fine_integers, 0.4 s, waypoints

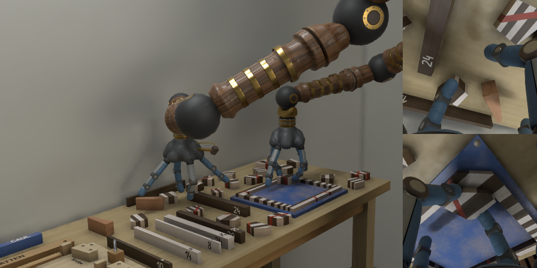R 570 -21 44, 0 0 -100, -99 -16 0, 40, tips 0 -29 178, 116 0 177, 0 31 178, -115 0 177. L 646 377 57, 0 0 -100, -96 27 0, 61, tips 0 41 179, 146 0 157, 0 -40 179, -146 0 157. Base. Camera -682 1307 590, 78 -59 -21, -61 -79 -4
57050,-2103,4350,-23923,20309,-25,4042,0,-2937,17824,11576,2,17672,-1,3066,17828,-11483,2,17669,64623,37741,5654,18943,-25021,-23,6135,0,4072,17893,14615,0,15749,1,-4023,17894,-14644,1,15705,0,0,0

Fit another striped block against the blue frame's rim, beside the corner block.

57080,-2082,4387,-23909,20310,-40,2599,0,-1688,17191,11663,2,17661,1,1156,16908,-11494,2,17660,66058,37957,8586,19242,-25189,308,4936,0,3722,17793,14526,0,15799,1,-3523,17744,-14516,1,15868,6,-20,-3
